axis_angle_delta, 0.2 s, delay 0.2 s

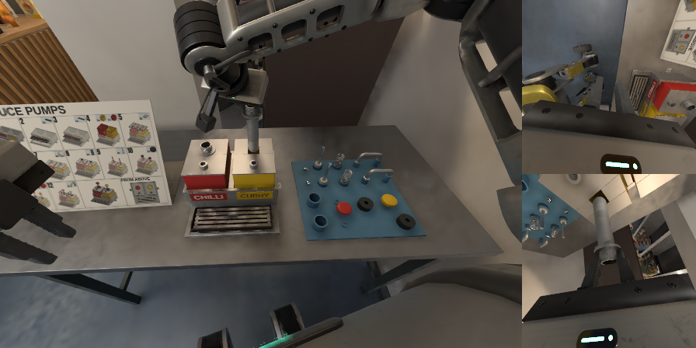R 508 -121 1041, 53 -40 -75, 61 79 0, 27. L 280 200 1031, 0 0 -100, 92 -38 0, 22. Base. Head -17 49. Camera 115 -23 1267, 63 -19 -75, -29 -96 0

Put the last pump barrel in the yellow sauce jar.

right position: 0.0 0.0 -0.6; rotation: -0.44 -0.89 -0.14 0.1; gripper: 1.7
left position: 0.0 0.0 0.0
